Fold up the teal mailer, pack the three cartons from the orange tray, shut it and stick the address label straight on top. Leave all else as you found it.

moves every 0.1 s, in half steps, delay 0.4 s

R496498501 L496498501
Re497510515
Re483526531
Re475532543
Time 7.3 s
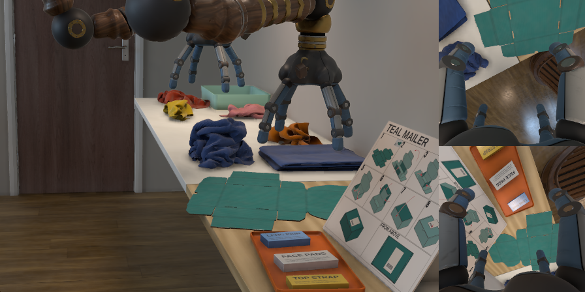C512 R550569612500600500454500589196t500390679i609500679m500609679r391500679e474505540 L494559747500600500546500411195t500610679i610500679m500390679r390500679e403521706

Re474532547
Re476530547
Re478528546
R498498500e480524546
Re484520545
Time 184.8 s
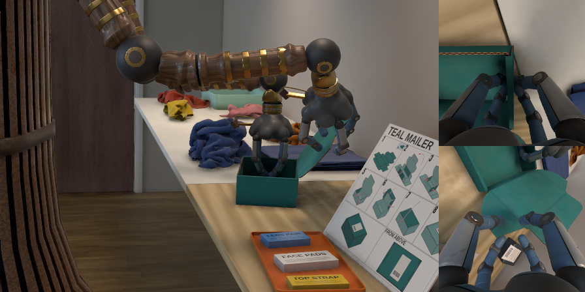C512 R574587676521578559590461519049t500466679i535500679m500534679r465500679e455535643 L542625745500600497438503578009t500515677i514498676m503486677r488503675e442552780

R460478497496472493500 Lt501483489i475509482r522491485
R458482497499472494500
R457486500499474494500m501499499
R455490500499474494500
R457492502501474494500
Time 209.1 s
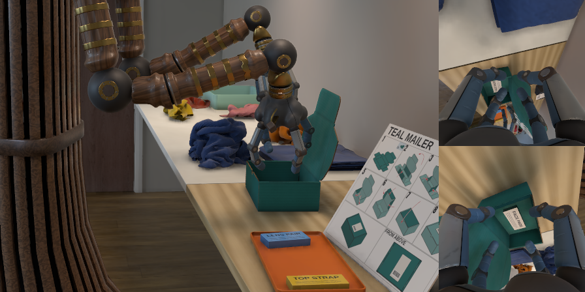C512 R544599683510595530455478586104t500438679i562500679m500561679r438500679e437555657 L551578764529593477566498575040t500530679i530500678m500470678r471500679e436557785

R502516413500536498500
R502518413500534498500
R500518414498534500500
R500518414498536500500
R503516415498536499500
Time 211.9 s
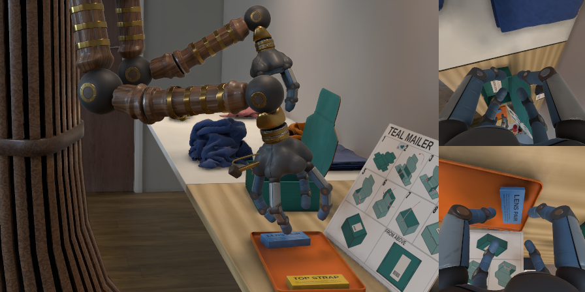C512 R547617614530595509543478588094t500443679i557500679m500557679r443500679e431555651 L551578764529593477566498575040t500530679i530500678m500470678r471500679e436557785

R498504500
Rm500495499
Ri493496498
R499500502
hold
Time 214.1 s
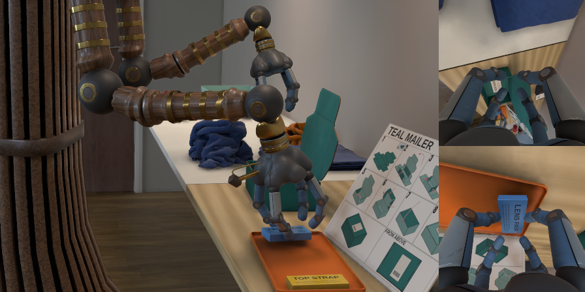C512 R547619613530595509543478588066t500454678i546502678m500540677r461500677e431555652 L551578764529593477566498575040t500530679i530500678m500470678r471500679e436557785

hold
R497488538500486500500
R495480575500470500500
R496478589500464500500
R496476587500464500500
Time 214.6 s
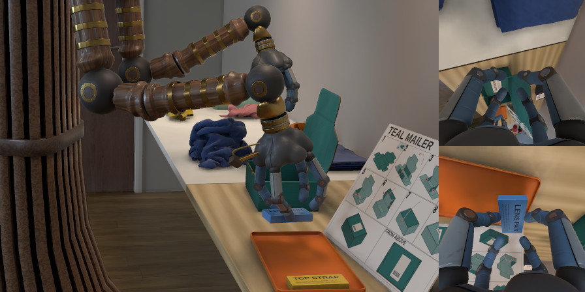C512 R547610613530595509543478588066t500454678i546502678m500540677r461500677e432555651 L551578764529593477566498575040t500530679i530500678m500470678r471500679e436557785

R496478587500464500500
R496480587500464500500
R497478585502466500500
R495480585502466501500e509498494
R495480585500464502500
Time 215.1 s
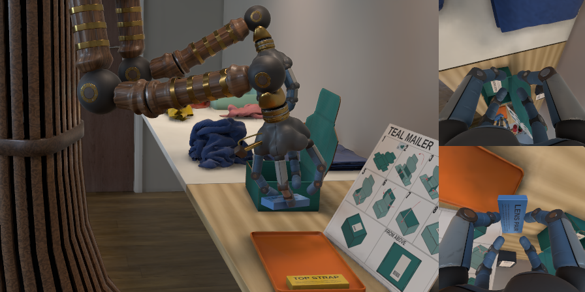C512 R546606631527595516520479596066t500454678i546502678m500539677r461500677e431556655 L551578764529593477566498575040t500530679i530500678m500470678r471500679e436557785

R495482585500464500500
R496484587502464500500
R496486587502466500500
R496490587502466500500
R496494587500464500500
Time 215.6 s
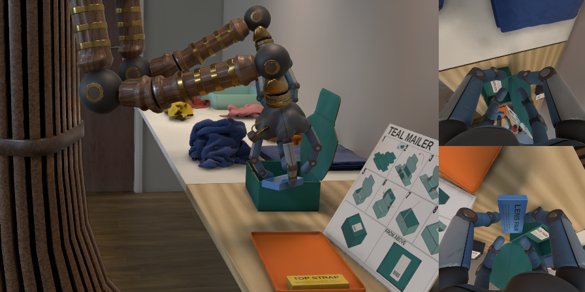C512 R546600655519595523487479597066t500454678i546502678m500539677r461500677e432556656 L551578764529593477566498575040t500530679i530500678m500470678r471500679e436557785

R496496587500464500500
R496500587502466500500
R496504587502466500500
R496510587500466500500
R496516587502466500500
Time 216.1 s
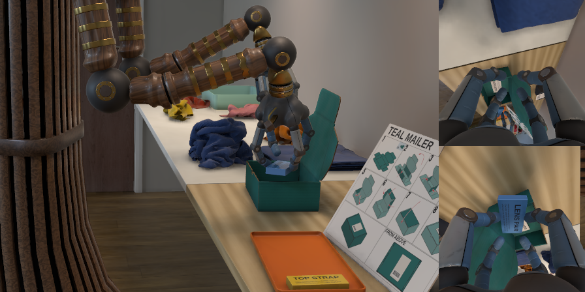C512 R545598680510595529455479587066t500454678i546502678m500539677r461500677e436555656 L551578764529593477566498575040t500530679i530500678m500470678r471500679e436557785

R496518579502468500500
R497510548502480500500
hold
R498496499
hold
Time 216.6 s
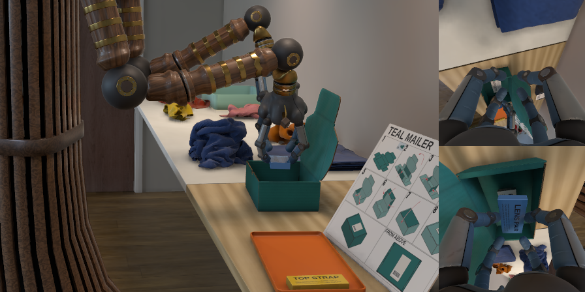C512 R545600705500595530429479567066t500454678i546502678m500539677r461500677e446552655 L551578764529593477566498575040t500530679i530500678m500470678r471500679e436557785

R498498499
hold
hold
R498500499
hold
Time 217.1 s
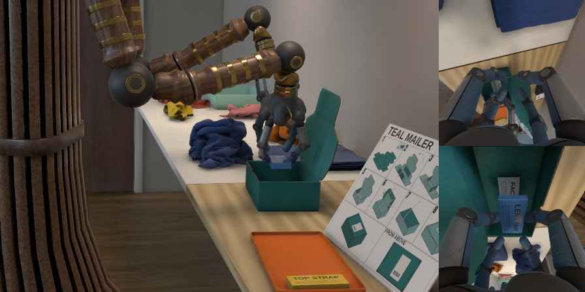C512 R544601711497595531423478560066t500454678i546502678m500539677r461500677e449552656 L551578764529593477566498575040t500530679i530500678m500470678r471500679e436557785

hold
hold
R504532499
R511566502
R511574502
R506566501498500500500
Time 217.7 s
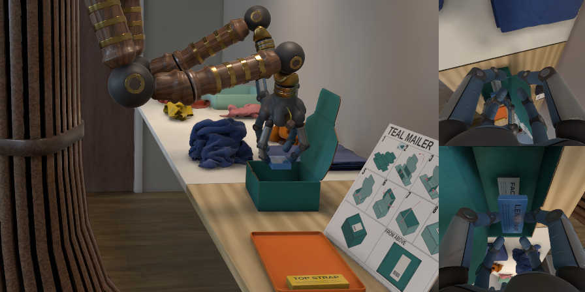C512 R544602711497595531423478560066t500454678i546502678m500539677r461500677e449552656 L551578764529593477566498575040t500530679i530500678m500470678r471500679e436557785

R502548500
R498528499500500498500
R496512499
hold
hold
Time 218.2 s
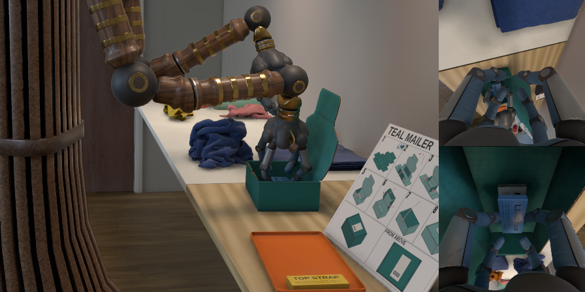C512 R547618711496595530423478560066t500454678i546502678m500539677r461500677e450551656 L551578764529593477566498575040t500530679i530500678m500470678r471500679e436557785

R498502500
Rt500503500i495496499
Rt500501500i498498500
R497502503t500499500i501500500m500501500r499500500
R497502505t500498500m500502500r498500500
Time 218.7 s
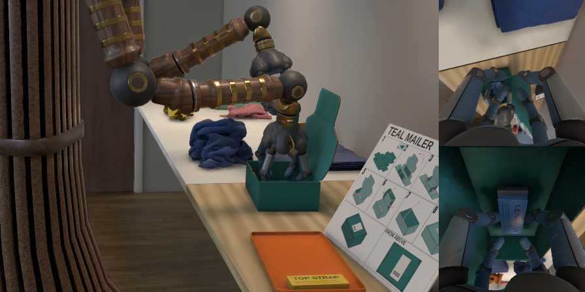C512 R547621711497595530423479560065t500455678i546503678m500539677r461500677e450551656 L551578765529593477566498575040t500530679i530500678m500470678r471500679e436557785

R497500505t500498500i502499500m500503500r497500500
R497496503t500498500i502499500m500503500r497500500
R497488503t500494500i506499500m500508501r492500501e506498492
R496462501t500488500i512498500m500515501r485500501
R495434497t500489500i511498500m500516501r484500501
R488418494i507498500m500512501r488500501
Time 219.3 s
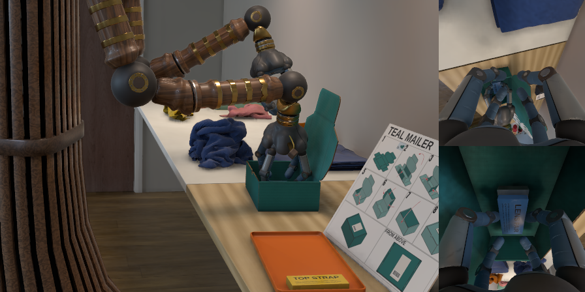C512 R547621712497595530423478560069t500452679i548503678m500541677r459500677e450551656 L551578764529593477566498575040t500530679i530500678m500470678r471500679e436557785

R484416485500502500500t500498500
R491438451500512500500
R500466414500522502500
R505486398500526502500r499500500
R506492396500528502500
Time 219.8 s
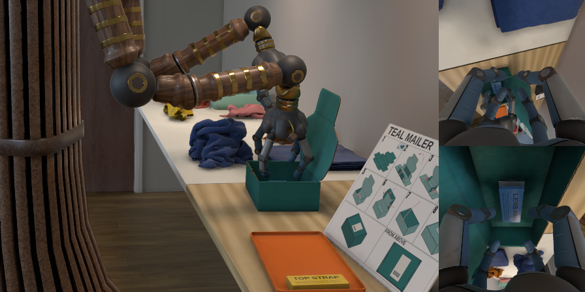C512 R546608712497595530423479560098t500440679i560501679m500558678r443500678e450551655 L551578764529593477566498575040t500530679i530500678m500470678r471500679e436558785

R504498396500528502500
R505500398500528500500
R507504400498528499500
R505508400498526500500
R505508400498526500500
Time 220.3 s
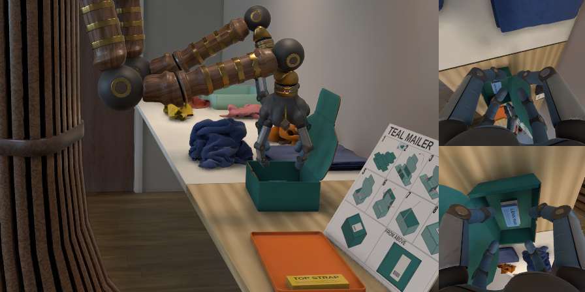C512 R546599690503595531436478574101t500440679i560500679m500560678r440500679e442553654 L551578764529593477566498575040t500530679i530500678m500470678r471500679e436558785

R507510398498528500500
R507510400498528500500
R510510401500528498500
R508510402500528498500
R508510402498528500500
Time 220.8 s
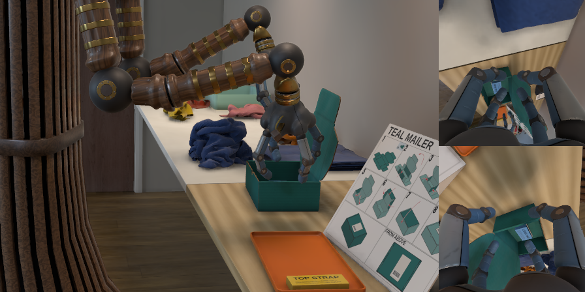C512 R548600662511595529458478588101t500440679i560500679m500560678r440500679e438554652 L551578764529593477566498575040t500530679i530500678m500470678r471500679e436558785

R510508401498528500500
R510506401498526499500e512488462
R508508402498528499500
R507506400500528500500
R508506402500528500500
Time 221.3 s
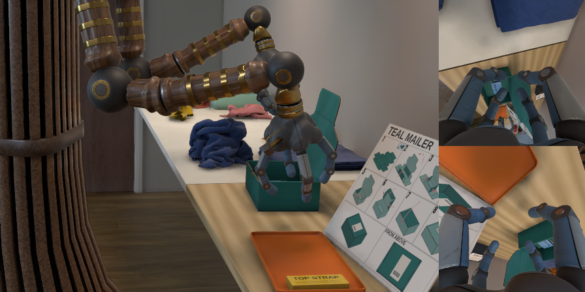C512 R550604633518595525484478596101t500440679i560500679m500560678r440500679e439553646 L551578764529593477566498575040t500530679i530500678m500470678r471500679e436558785

R510504401498528499500
R510506403498528500500
R510504403498528500500
R510504401498528499500
R510508403498528499500
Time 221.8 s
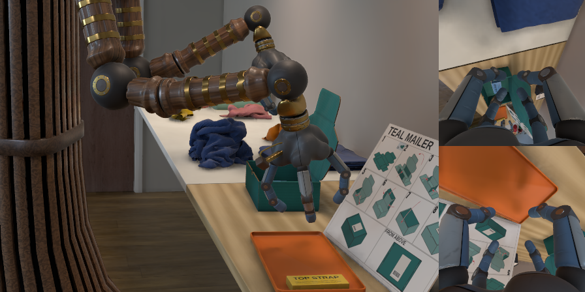C512 R553606605524595520509477597101t500440679i560500679m500560678r440500679e442550636 L551578764529593477566498575040t500530679i530500678m500470678r471500679e436557785

R510510403498528500500
R510510403498528500500
R508512404498528499500
R508516412498526499500
R504508448498516499500
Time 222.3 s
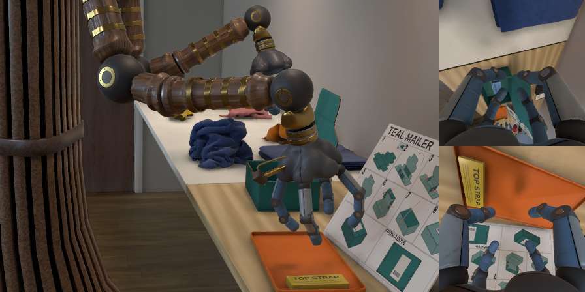C512 R556609577528595512535478591101t500440679i560500679m500560678r440500679e448544625 L551578764529593477566498575040t500530679i530500678m500470678r471500679e436557785

hold
hold
hold
R499498502
hold
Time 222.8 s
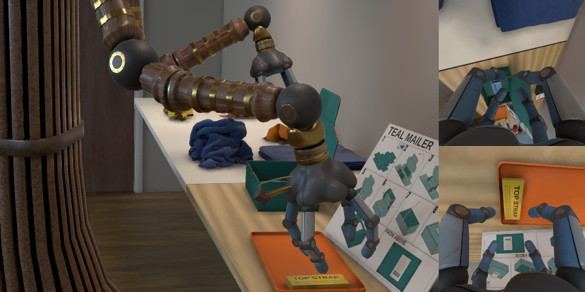C512 R559613553530595506555477581101t500440679i560500679m500560678r440500679e456535614 L551578764529593477566498575040t500530679i530500678m500470678r471500679e436557785

R499510502t500505500i495500500m500495500r505500500
R496528507t500511500i489500500m500489500r511500500
R494540510t500512500i488500500m500489500r512500500
R494544512500502500500t500512500i488500500m500489500r512500500
R493532516t500512500i488500500m500489500r512500500
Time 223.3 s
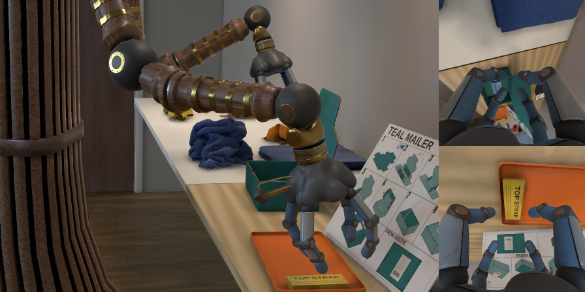C512 R559613553531595505555478581101t500440679i560500679m500560678r440500679e455536614 L551578764529593477566498575040t500530679i530500678m500470678r471500679e436557785

R492514527t500510500i489500500m500489500r511500500
R491502533t500502499i496500499m500496499r504500499
R492500537t500505498i492500497m500492497r508500497
R494498528t500505499i492499498m500493498r507500498
R496498511i493499498
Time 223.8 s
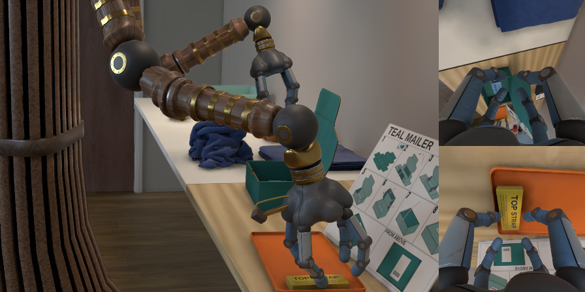C512 R558623555531595505555478580070t500456679i545500679m500545679r455500679e456536615 L551578764529593477566498575040t500530679i530500678m500470678r471500679e436557785

R500502498
R500508492m500499500
R501510494500500500500
hold
R500508500
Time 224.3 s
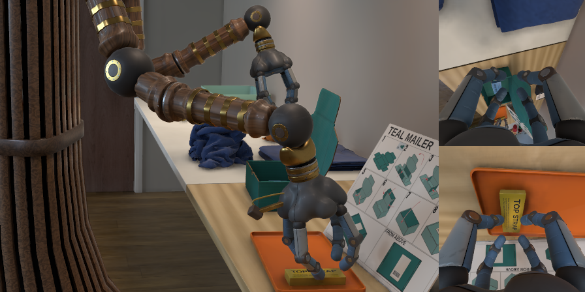C512 R557623561531595504555478580051t500464678i537502678m500534676r466500677e452540620 L551578764529593477566498575040t500530679i530500678m500470678r471500679e436557785

hold
R498510500
hold
hold
R498510500
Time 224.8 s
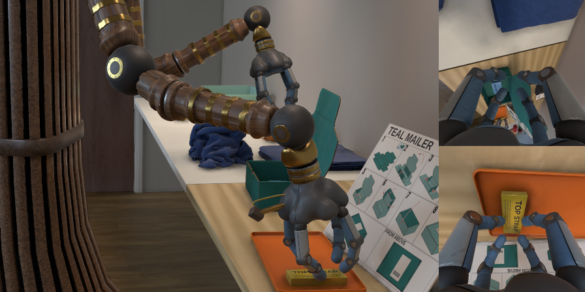C512 R557624560530595504556479580047t500467677i537505677m500533676r467500677e454539619 L551578764529593477566498575040t500530679i530500678m500470678r471500679e436557785

hold
R498512500
hold
R499512502
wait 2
R499508502
R498502500
R498488500
R496470501
R496448501
R497430503t500502499
R499438504
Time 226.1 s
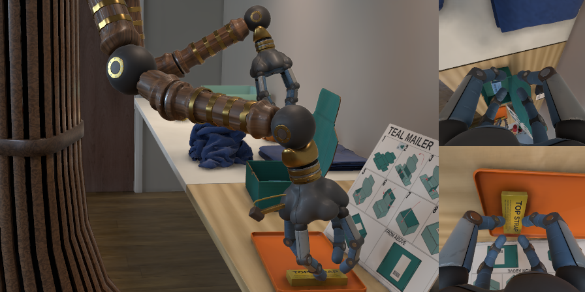C512 R557624560530595504556479580047t500467677i537506677m500533676r467500677e454539619 L551578764529593477566498575040t500530679i530500678m500470678r471500679e436557785

R499470502
hold
hold
hold
R499496502
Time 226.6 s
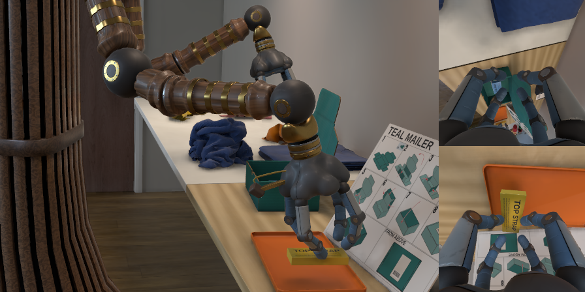C512 R557611560531595504556479580050t500464678i536503677m500533676r467500677e452540620 L551578764529593477566498575040t500530679i530500678m500470678r471500679e436557785

hold
R499494506
hold
hold
hold
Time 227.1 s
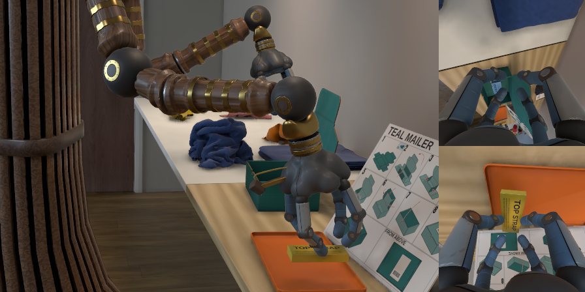C512 R557611560530595505556478580050t500464678i536503677m500533676r467500677e452540620 L551578764529593477566498575040t500530679i530500678m500470678r471500679e436557785

R492490547500486500500
R488484591500474500500e474524531
R489486609500470500500
R488486608500470502500
R488488608502470501500
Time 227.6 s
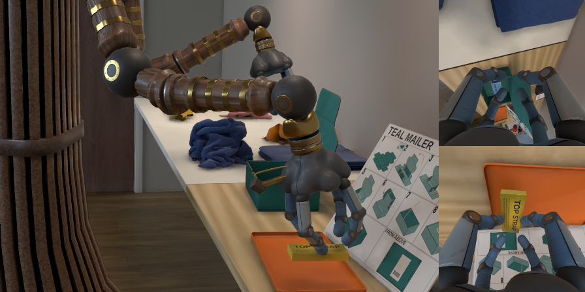C512 R557610560530595505556478580050t500464678i536503677m500533676r467500677e452540620 L551578764529593477566498575040t500530679i530500678m500470678r471500679e436557785

R488488606502468500500
R488488606502468500500
R490488607500468502500
R490488607500470502500
R488486606502470501500
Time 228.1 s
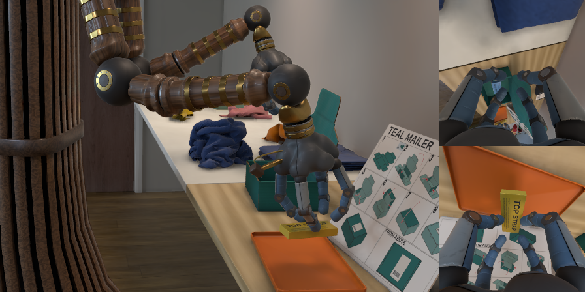C512 R555607588528595512532479592050t500463678i536503677m500533676r467500677e445547631 L551578764529593477566498575040t500530679i530500678m500470678r471500679e436557785

R488484606502470500500
R489484603502470500500
R489486603502470501500
R489486603500470502500
R490484605500470500500
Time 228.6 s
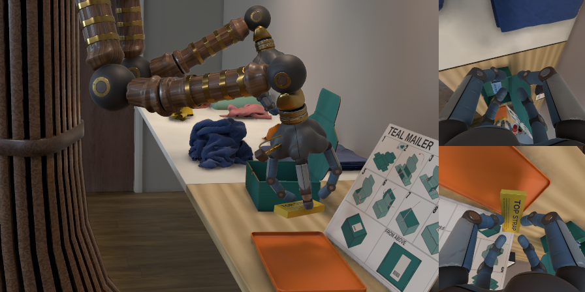C512 R552604617522595520504479598050t500463678i536503677m500533676r467500677e440552641 L551578764529593477566498575040t500530679i530500678m500470678r471500679e436557785

R490484605502470500500
R488486606502470501500
R489486603502470500500
R489490603502470500500
R488492606500470500500e517496502
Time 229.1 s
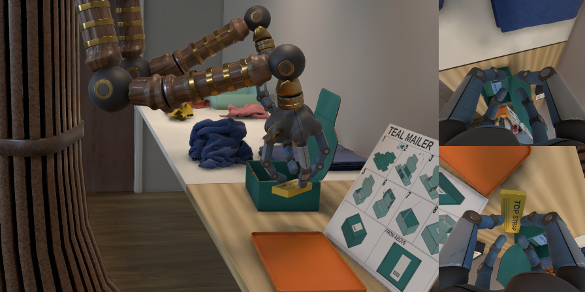C512 R550600646516595525476479595050t500463678i536503677m500533676r467500677e438554649 L551578764529593477566498575040t500530679i530500678m500470678r471500679e436557785

R490496605500470500500
R489500603502470500500
R489506603502470500500
R489512603502470500500
R489518601502470500500
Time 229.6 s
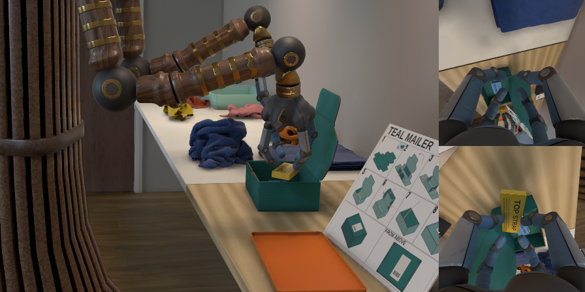C512 R547597676507595529450479584050t500463678i536503677m500533676r467500677e440554652 L551578764529593477566498575040t500530679i530500678m500470678r471500679e436557785

R489522593502474500500
R492516555502484500500
R496504517
hold
hold
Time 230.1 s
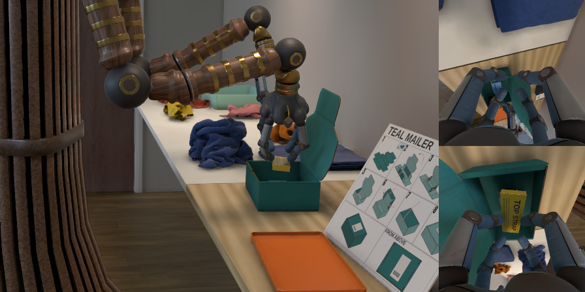C512 R545600705498595530428478566050t500463678i536503677m500533676r467500677e448552654 L551578764529593477566498575040t500530679i530500678m500470678r471500679e436557785

hold
hold
R500500498
R499500496
hold
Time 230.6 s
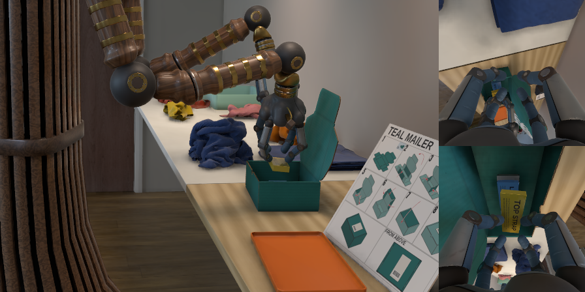C512 R544602712496595530423478560050t500463678i536503677m500533676r467500677e450551655 L551578764529593477566498575040t500530679i530500678m500470678r471500679e436557785

hold
hold
R502522500500500498500
R508544500
R509548502
R508544500
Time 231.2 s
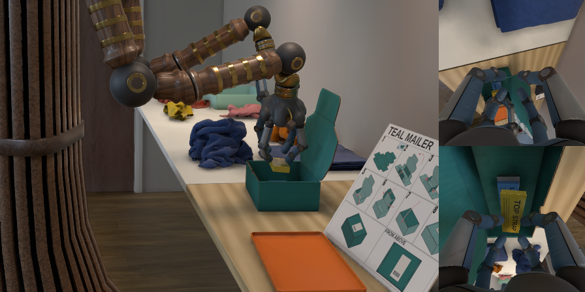C512 R544602712496595531423478560050t500463678i536503677m500533676r467500677e450551655 L551578764529593477566498575040t500530679i530500678m500470678r471500679e436557785

R502536500
R500524498
R498512499
hold
hold
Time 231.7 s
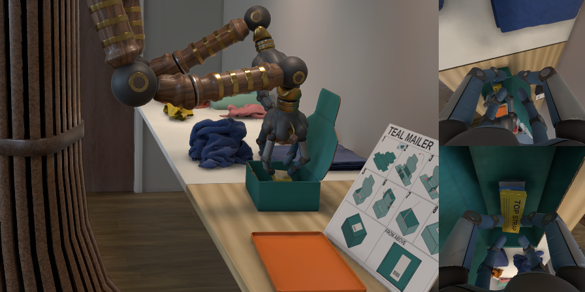C512 R546613712496595530423478560050t500463678i536503677m500533676r467500677e451551655 L551578764529593477566498575040t500530679i530500678m500470678r471500679e436557785

hold
hold
hold
R495504503t500499500i497496499m500501500r499500500
Rt500494501i502496500m500506501r494500501
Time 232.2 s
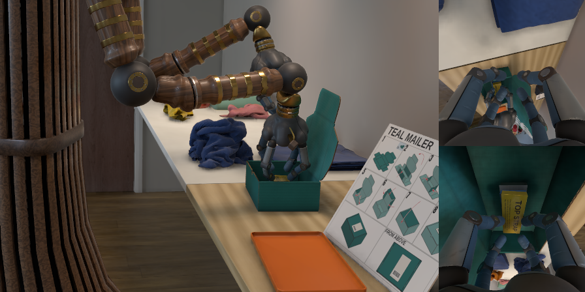C512 R547615712498595530423479560048t500466677i537505677m500533676r467500677e450551656 L551578765529593477566498575040t500530679i530500678m500470678r471500679e436557785

R495504505t500489502i509496501m500512502r487500502
Rt500487503i511496502m500513502r486500502
R497502503t500488502i511496502
R499492502502500500500t500492501i508497501m500505501
R496470501t500498500i503499500
R494450499t500501500i500501500
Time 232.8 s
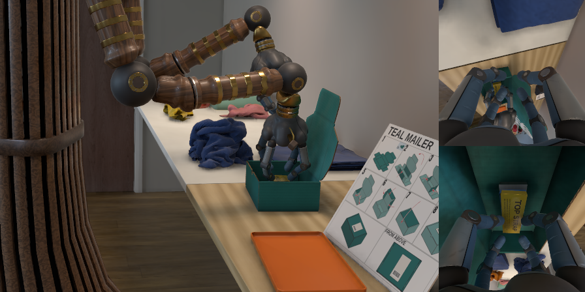C512 R547616712498595530423479560057t500462677i538503677m500538677r462500678e450551656 L551578764529593477566498575040t500530679i530500678m500470678r471500679e436557785

R488438494
R484438492
R486462493i499500500
R493488497
hold
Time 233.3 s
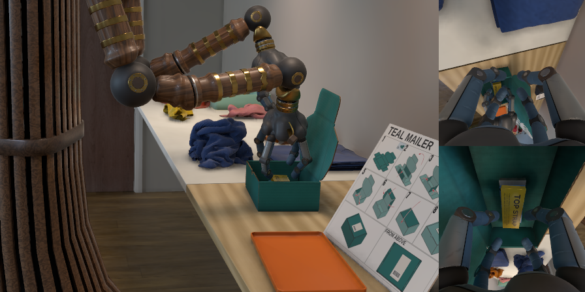C512 R546610713498595531423479560078t500451679i549499679m500548679r452500679e450551656 L551578764529593477566498575040t500530679i530500678m500470678r471500679e436557785

hold
R512480471499502496500t500503500i497500500m500497500r503500500 L518494488499500504500t500498500i498500500m500502500r503500500
R524460443498504492500t500508500i492500500m500492500r508500500 L536488477498498509500t500496500i496500500m500504500r504500500
R525452431499506488500t500512500i488500500m500488500r512500500 L543486472498498511500r503500500
R519452430499506486500t500512500i488500500m500488500r512500500 L543488472498498509500t500497499i496500499m500504499r504500498
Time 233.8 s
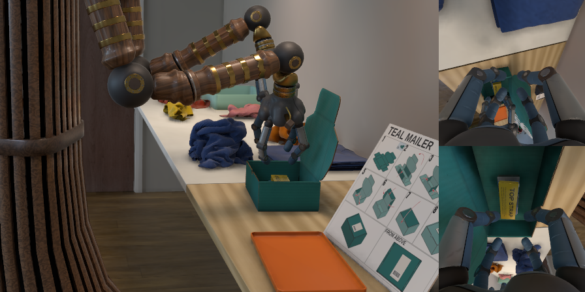C512 R544602712498595531423479560077t500452679i548500679m500548679r452500679e448552656 L551578764529593477566498575040t500530679i530500678m500470678r471500679e436557785

R515448431499504486500t500512500i488500500m500488500r512500500 L541488472498498509500t500493496i489500495m500511495r512500494
R514448435499504488500t500511500i488500500m500489500r512500500 L539488474498498509500t500499499i499500499m500501499r502500499
R522450435500504490500t500506498i491500497m500491497r509500497 L542490476498500509500t500497499i495500498m500505498r505500498
R532454435498502492500t500502500i498500500m500498500r502500500 L542494478500500508500t500495498i493500497m500507497r507500497
R545462436t500502499i497500499m500497499r503500499e549476454 L526496488499498506500t500493497i490500495m500510495r509500495
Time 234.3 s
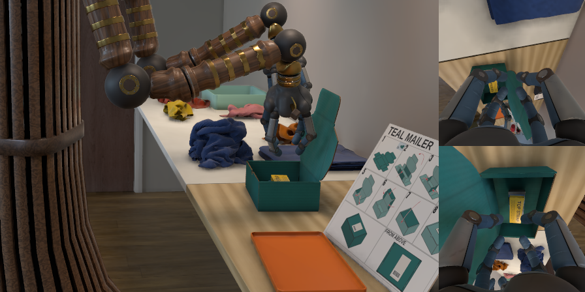C512 R550592697507595530424486563054t500463679i538500679m500537679r463500679e446552653 L560576759523594476565503576033t500526678i526500678m500474678r474500678e450555787

R554468442496502501500t500510496i487500494m500487494r513500494e563468446 Li494500497m500506497r506500497
R559472445497502505500t500501501i499500501m500499501r501500501e576458449 L498498499500500498500t500507504i510500505m500490505r489500505
R563476452498500511500t500502500i497500499m500497499r503500499e586450455 Lt500509505i512500507r487500507
R572482456499502513500t500506497i491500496m500491496r509500496 L496498501
R572488465499502513500t500498501i503500502m500504502r496500502 Li504500502m500496502
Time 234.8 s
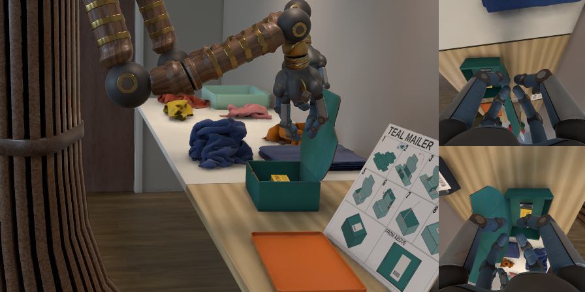C512 R558580679516595529425493565035t500473678i527500678m500527678r473500678e450550646 L570574753515596476563510577014t500518675i516500673m500484673r486500673e466551787

R543492480498500509500t500495502i506500503m500506503
R511494493
hold
hold
hold
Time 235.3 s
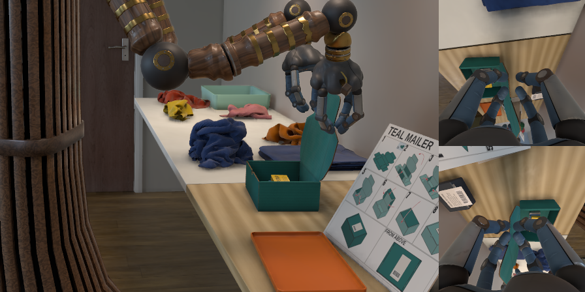C512 R577575666506596527427486566017t500481676i517500675m500517675r483500675e472536634 L570574752516596476563509577031t500526679i525500679m500475678r475500679e466551787

hold
R499502502 L500502500
R499502502 L500502500
hold
hold
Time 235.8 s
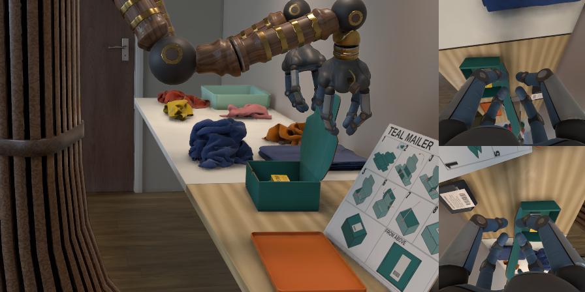C512 R578574665505596526427486566032t500474679i525500678m500525679r474500679e475534634 L570574752516596475563509577032t500526679i526500679m500475679r475500679e466551787

R494518508501498504500t500502500i498500500m500498500r503500500 L494516493499502504500t500497500i497500500m500502500r503500500
R491538512500496508500t500505500i496500500m500496500r505500500 L493536487500504510500t500494500i495500500m500505500r505500500
R491544514498494511500m500495500r505500500 L492544485499504513500i495500500r505500500
R493540512498494511500t500505500i495500500m500495500r506500500 L493540487498504511500t500494500i494500500m500505500r505500500
R494524508t500505500i495500500m500495500r506500500 L494524493t500494500i494500500m500505500r505500500
